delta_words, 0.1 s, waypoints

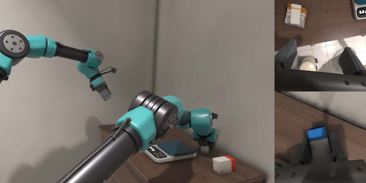R 336 367 993, 34 76 56, 85 1 -53, 40. L -148 182 1145, 56 83 3, 7 -1 -100, 94. Camera 1353, 1 13 99, 100 -4 0

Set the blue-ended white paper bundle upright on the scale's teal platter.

R right 0 close 19 L right 1
